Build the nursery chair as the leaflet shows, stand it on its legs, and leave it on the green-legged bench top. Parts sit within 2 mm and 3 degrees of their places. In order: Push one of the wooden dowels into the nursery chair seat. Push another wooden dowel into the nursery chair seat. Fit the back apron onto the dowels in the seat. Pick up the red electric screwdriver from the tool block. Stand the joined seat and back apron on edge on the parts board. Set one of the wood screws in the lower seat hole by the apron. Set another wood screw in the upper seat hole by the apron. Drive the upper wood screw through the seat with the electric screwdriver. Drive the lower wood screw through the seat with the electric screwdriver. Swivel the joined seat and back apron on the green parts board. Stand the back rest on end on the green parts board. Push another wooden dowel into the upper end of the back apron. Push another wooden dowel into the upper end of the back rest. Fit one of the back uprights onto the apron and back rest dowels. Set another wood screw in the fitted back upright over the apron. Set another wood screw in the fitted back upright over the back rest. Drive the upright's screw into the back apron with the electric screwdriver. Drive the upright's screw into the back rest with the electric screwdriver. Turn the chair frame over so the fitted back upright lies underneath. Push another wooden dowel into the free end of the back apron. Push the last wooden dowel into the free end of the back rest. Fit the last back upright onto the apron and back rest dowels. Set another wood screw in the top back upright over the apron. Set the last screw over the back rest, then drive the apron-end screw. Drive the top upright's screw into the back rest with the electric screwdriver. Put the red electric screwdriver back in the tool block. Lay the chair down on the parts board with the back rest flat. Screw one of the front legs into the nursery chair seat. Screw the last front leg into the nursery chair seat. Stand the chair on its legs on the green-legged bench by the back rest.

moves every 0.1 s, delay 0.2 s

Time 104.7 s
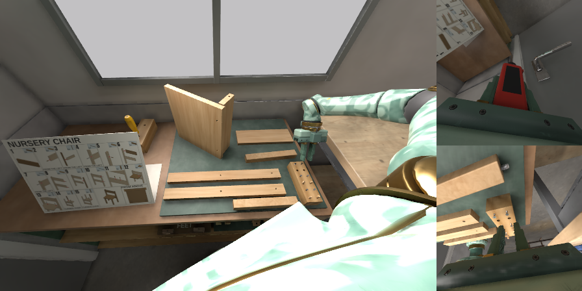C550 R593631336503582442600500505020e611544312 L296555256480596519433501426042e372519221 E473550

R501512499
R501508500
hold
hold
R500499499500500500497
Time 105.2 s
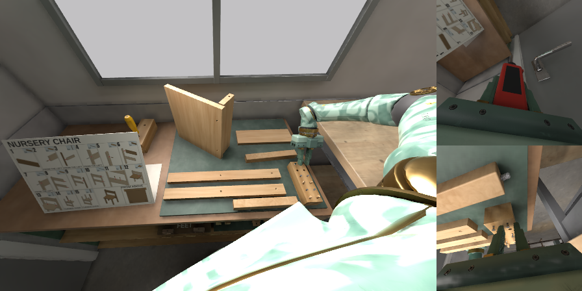C550 R593638336503582443600500505020e609547314 L296555256480596519433500426042e372519220 E473550

hold
R500500500500500500497
R501500500
R501500499500500500497
R501499499
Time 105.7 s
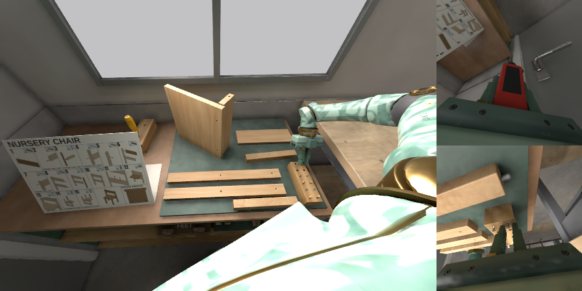C550 R593638336503582443600500505014e609547314 L296555256480596519433500426042e372519220 E473550

R500499500500500500497
R500500500
R500500500500500500497
hold
hold
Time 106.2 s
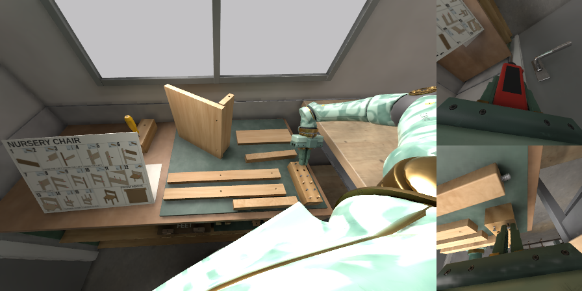C550 R593638336503582443600500505007e609547314 L296555256480596519433500426042e372519220 E473550

hold
hold
hold
hold
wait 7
R501488499
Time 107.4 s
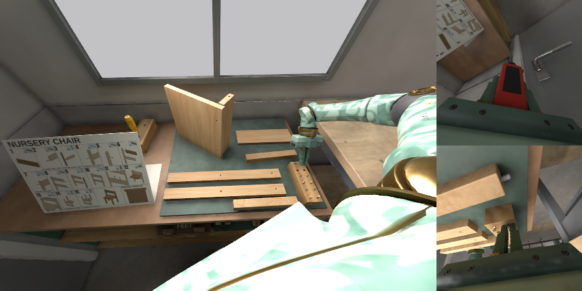C550 R593638336503582443600500505006e609547314 L296555256480596519433500426042e372519220 E473550

R500476499
R500470499
R498470499501500500500
R489469499504500496500
R479468499507500492500
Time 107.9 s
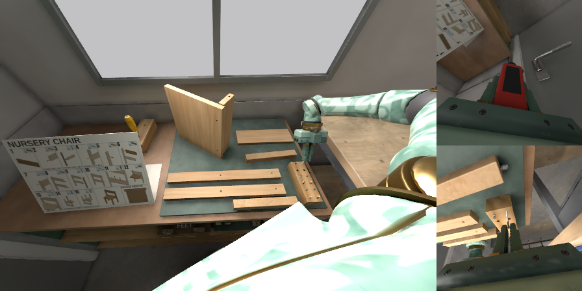C550 R593629336503582443600500505006e612544311 L296555256480596519433500426042e372519221 E473550

R471466498510501490500
R466464498512501489500
R462467498513501488500
R458472498513501488500e488491516
R454480498514501489500e480490523
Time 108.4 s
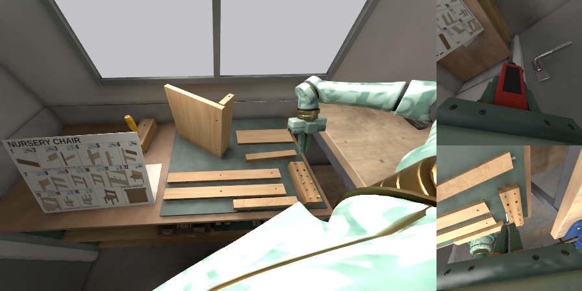C550 R580611336516590459599484503006e616540306 L296555256480596519433500426042e372519221 E473550

R451487499515501489500
R450494498514501490500
R449498498515502491500
R448499498515502491500
R448499498515501491500
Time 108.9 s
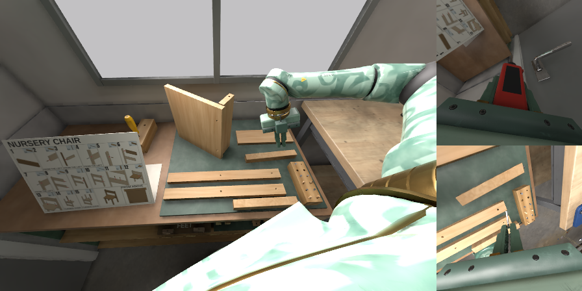C550 R554603335534593483593465494006e605536318 L296555256480596519433500426042e372519220 E473550

R448499498515501491500
R449500498515501492500
R449502498516501492500
R449506498517501492500e425496511
R451514499518501492500e422499503
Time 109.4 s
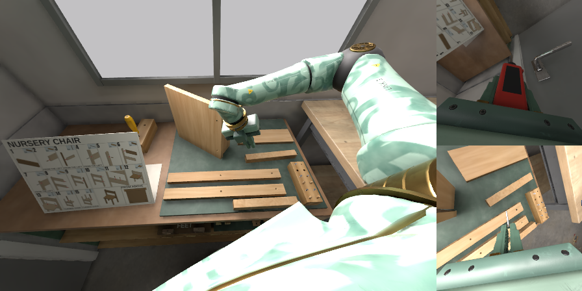C550 R527603334548587508587454481006e574535334 L296555256480596519433500426042e372519220 E473550

R455521499518500492500e423503495
R460529499518500493500e428512488
R466536500518499494500
R470541501518499495500
R473544500518499495500e446534472
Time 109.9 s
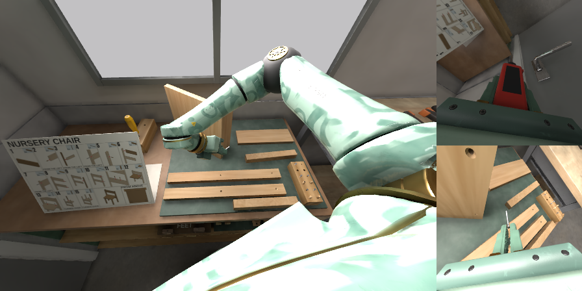C550 R503614334560573533579451464006e534536334 L296555256480596519433500426042e373519221 E473550

R475545501517499495500e449537466
R478542503516498495500e459540464
R491529511511498497500
R505514519505499499500
R510505518
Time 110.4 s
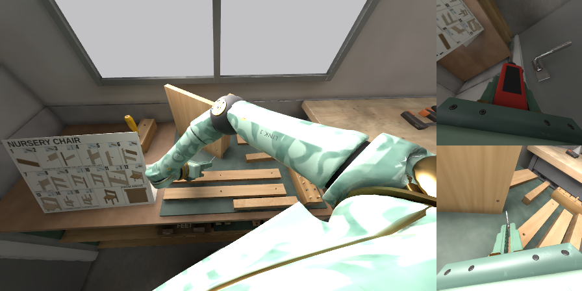C550 R490636334565553554576456451006e507554319 L296555256480596519433501426042e373519221 E473550

R507502510
R503501503500499500500
R501500500
hold
hold
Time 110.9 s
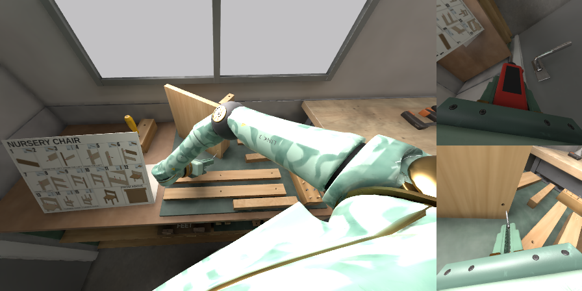C550 R492638341565551556576457451006e508558318 L296555256480596519433501426042e373519221 E473550

hold
hold
R501498505501500500500
R501496510501499499500
R501497510
R502498506
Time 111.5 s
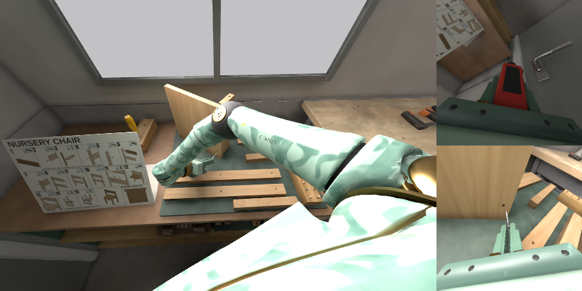C550 R492638342565551556576458451006e508558318 L296555256480596519433501426042e372519221 E473550

R503499504
R503499503
R503500504
R503500504
hold
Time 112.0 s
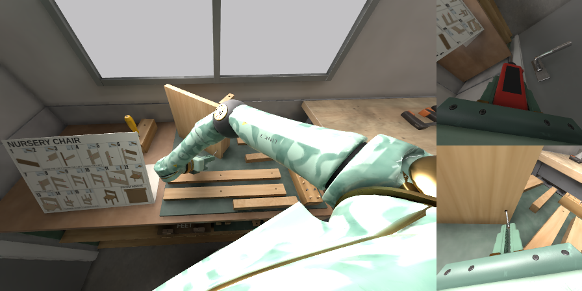C550 R493637345565550557576457451006e508557319 L296555256480596519433501426042e372519220 E473550

hold
R501499500
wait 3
R503499503
R505499506
R506499507
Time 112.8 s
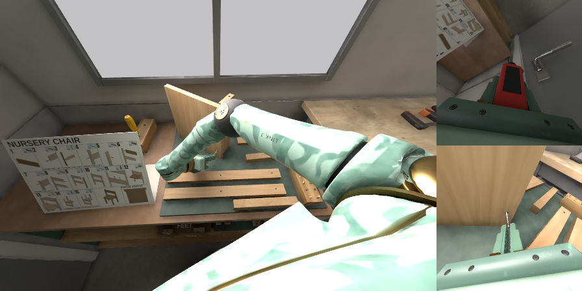C550 R494637346565550557576457451006e509557319 L296555256480596519433501426042e372519220 E473550

R505500507500500500512
R503500505
hold
hold
R501499499
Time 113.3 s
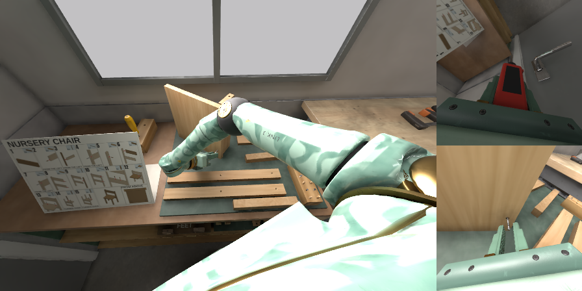C550 R496637349565550557576457451018e511557321 L296555256480596519433500426042e372519220 E473550

hold
R500499499
R495498493
R490497486
R488496483
R489496484
R493497490
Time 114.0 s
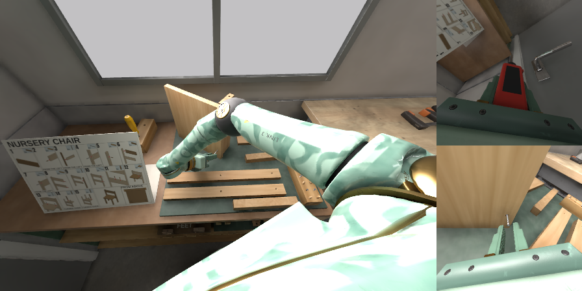C550 R494636346565550557576457451018e509557319 L296554256480596519433500426042e372519220 E473550

hold
hold
hold
hold
R514500494495500502503
R528500488489500505500
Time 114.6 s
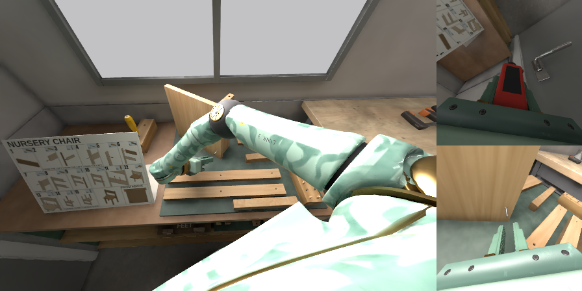C550 R490635342565550557576457451018e506556317 L296555256480596519433500426042e372519220 E473550

R541500482483500507500
R547499478479500508500
R550498476478500508500
R551498475478500508500
R552498475477501508500
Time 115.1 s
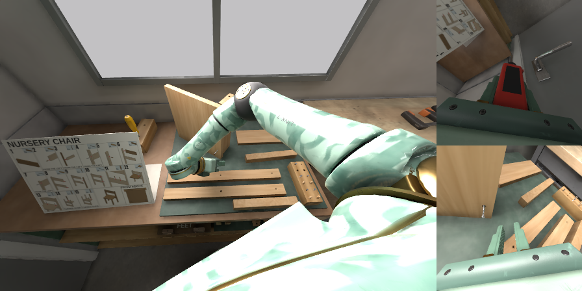C550 R505636335560567544580454461021e524551330 L296555256480596519433501426042e372519220 E473550

R552498476477501508500
R553497478477500509500
R553497482477500510500
R553496489477500511500
R553496496478499512500
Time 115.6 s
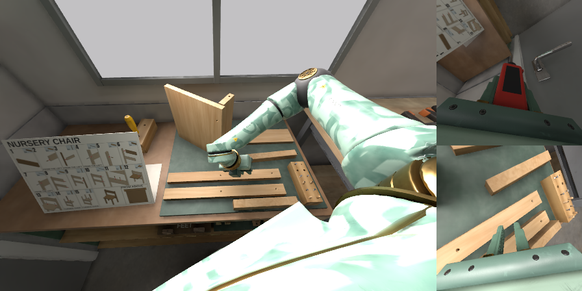C550 R532634324548587513587454480021e563547336 L296555256480596519433501426042e372519220 E473550

R551495504479499513500
R550494511479499514500
R548493516480499515500
R547493519481499515500
R546493520482498515500
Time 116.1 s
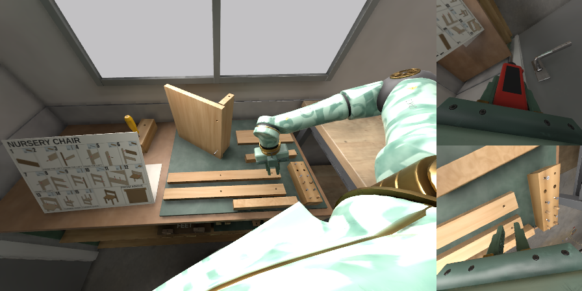C550 R558632323529593477595470497021e602542320 L296554256480596519433501426042e372519221 E473550

R544493520483498514500
R537493516486498512500
R528495512489498509500
R517497507493499505500
R509499503497499502500
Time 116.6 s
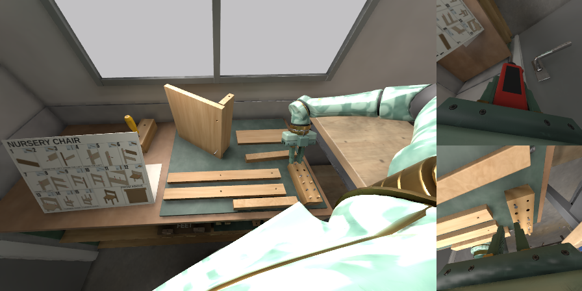C550 R581628333506585448600495504021e612541311 L296554256480596519433500426042e372519220 E473550

hold
hold
R500499500500500500500
hold
hold
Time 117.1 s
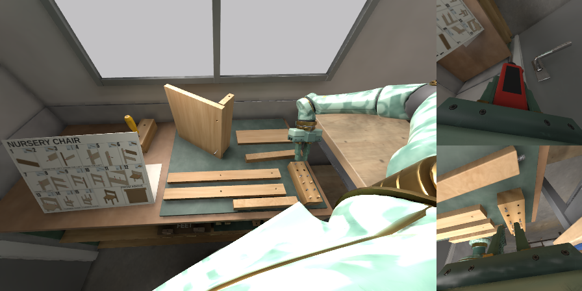C550 R586628335503582443600500505021e611541313 L296554256480596519433500426042e372519221 E473550

R501509501
R501518502
R501519501
R501515501
R501513500
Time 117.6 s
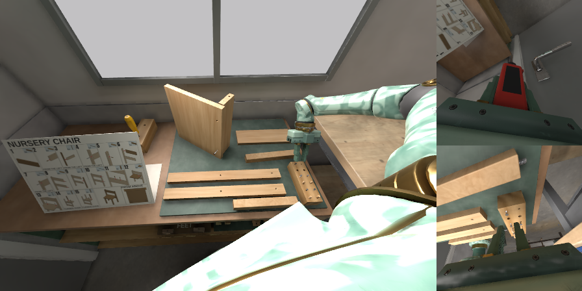C550 R586631336503582443600500505021e609543314 L296554256480596519433501426042e372519221 E473550

R500512499
R500507500
hold
R501500500
R501500499500500500497
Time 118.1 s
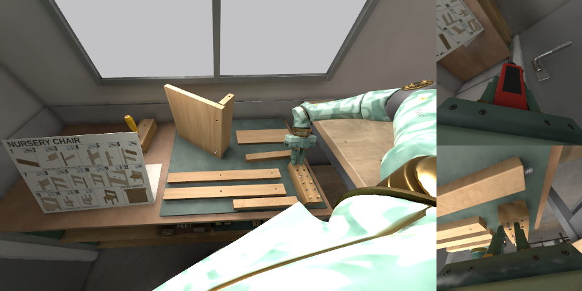C550 R586638336503582442600500505021e606545317 L296554256480596519433500426042e372519220 E473550

hold
hold
R500500500500500500497
hold
R500499499500500500497
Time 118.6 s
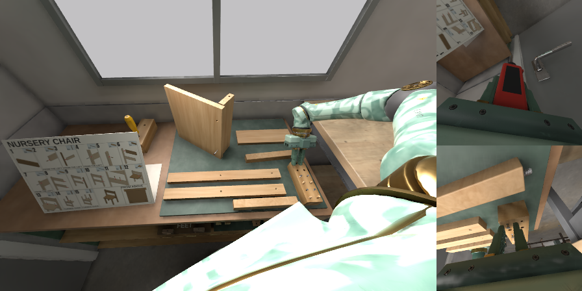C550 R586638336503582442600500505015e606545317 L296554256480596519433500426042e372519220 E473550

R501499499
R501500500500500500497
hold
R500500500501500500497
hold
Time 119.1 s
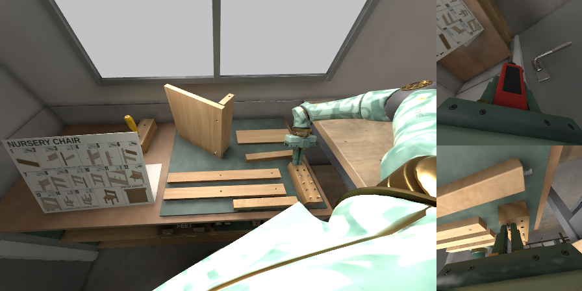C550 R586638336503582442600500505008e606545317 L296554256480596519433500426042e372519221 E473550

hold
hold
hold
hold
hold
R500488499
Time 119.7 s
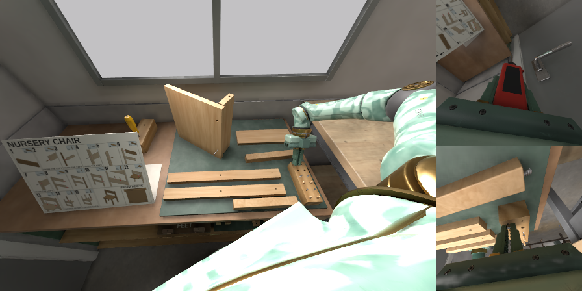C550 R586638336503582443600500505006e606545316 L296554256480596519433500426042e372519220 E473550

R500476499
R501469500
R501469501
R500466509499500500500
R498463517498500501500
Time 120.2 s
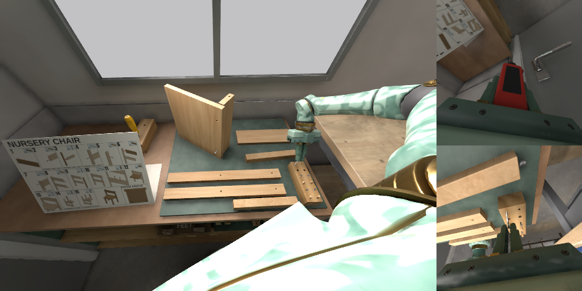C550 R586628336503582444600500505006e610542314 L296554256480596519433501426042e372519221 E473550

R493459520497500502500
R486457517496499503500
R473459505492499506500
R462462492488499509500
R456464485486498511500
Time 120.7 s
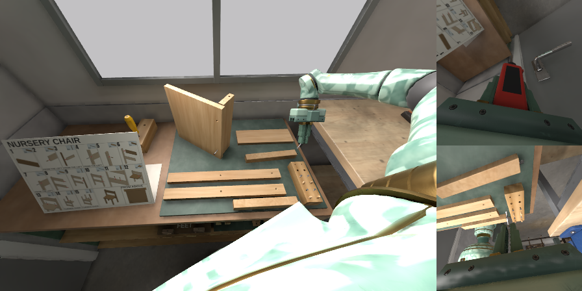C550 R582608344501580440600503506006e609537314 L296554256480596519433500426042e372519220 E473550

R454465483486498512500
R455465482485499512500
R455464481484499512500
R456463480483498512500
R458462479482498511500
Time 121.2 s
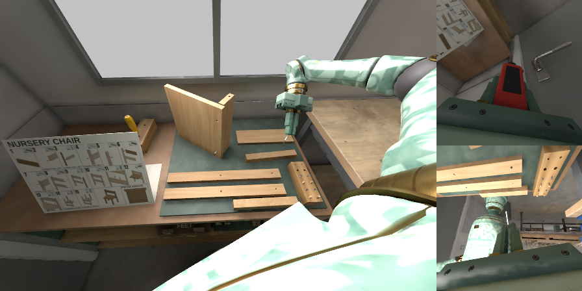C550 R559590336489562422597523504006e603534320 L296554256480596519433500426042e372519220 E473550

R460460479481498511500
R462458478480497510500e484497510
R464457477478497510500e484499510
R466456477477497510500e485501509
R467455478476496510500e484503509
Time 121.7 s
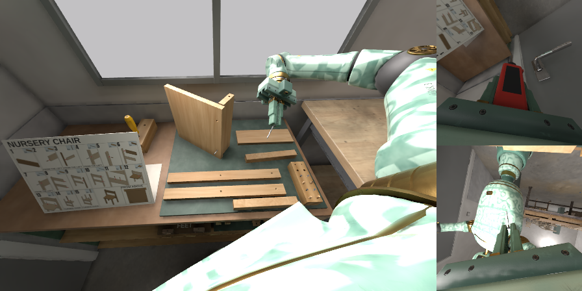C550 R538569325484531406591541498006e595533325 L296555256480596519433500426042e372519220 E473550

R468453478475496509500e483503509
R471454480474495509500e482503509
R473455483473495509500e480501509
R477457487472494508500
R481459490472493508500
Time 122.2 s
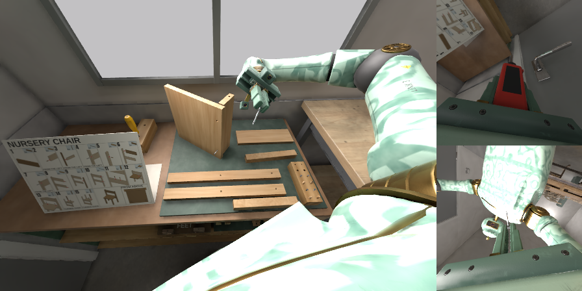C550 R521546314490486401584551484006e587533330 L296554256480596519433500426042e372519221 E473550

R484462493472493507500
R486464496472492506500
R487466498472492506500e480511506
R488469499472492507500e480516505
R489474502472492507500e480521504
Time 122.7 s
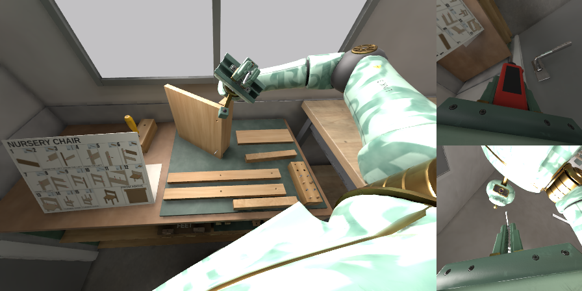C550 R512525310507440420581550470006e576535334 L296555256480596519433500426042e372519220 E473550

R491479506473491507500e479526503
R493486510473490507500e480531501
R495491514473489507500e480535498
R495495516474489507500e480537496
R496498516474489507500e479536494
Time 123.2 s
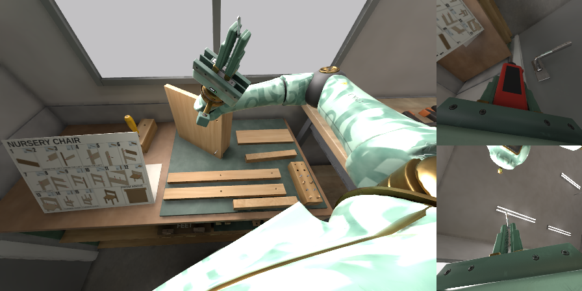C550 R507513313527412460581543461006e565547335 L296555256480596519433500426042e372519220 E473550

R496501517474489507500e479533492
R496503517474489507500e478532490
R495508516475489508500e476534487
R495514516475489509500e475538482
R494521517475489510500e475541476
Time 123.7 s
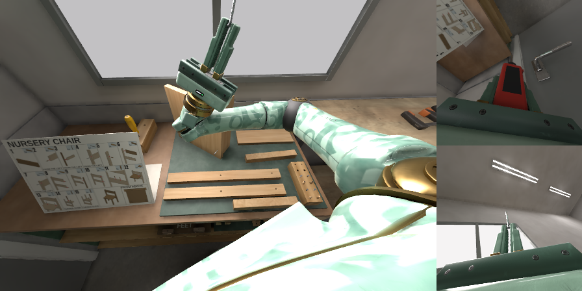C550 R504513322542410510584534459006e554564332 L296555256480596519433500426042e372519220 E473550

R494528516475489510500e475542472
R494532516476489511500e476540468
R494535516476490512500e478535467
R494536515476490512500e480531466
R493538513476489512500e481529464
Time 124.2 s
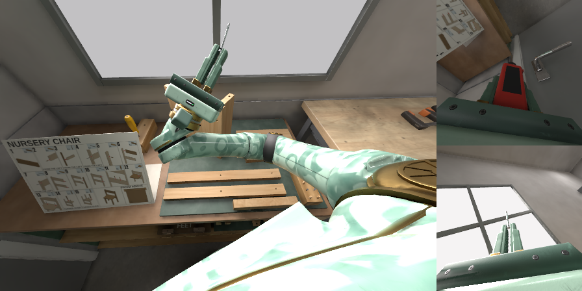C550 R501526331550433555586532461006e541585319 L296555256480596519433500426042e372519221 E473550

R492541511476490512500e482527462
R491543508476490513500e482524459
R490546505476491514500e483520460
R489550502476492515500e484517459
R488553498477493515500e486515458
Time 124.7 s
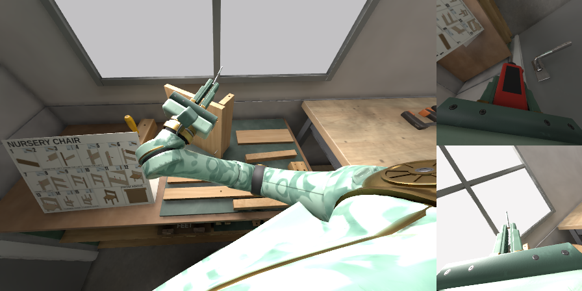C550 R497547337548476584586535462006e531600300 L296555256480596519433500426042e372519220 E473550

R487554496477493516500e489512460
R487554495477493516500e494508470
R487553494477494516500e498506478
R488551494477494515500
R490545497479494513500
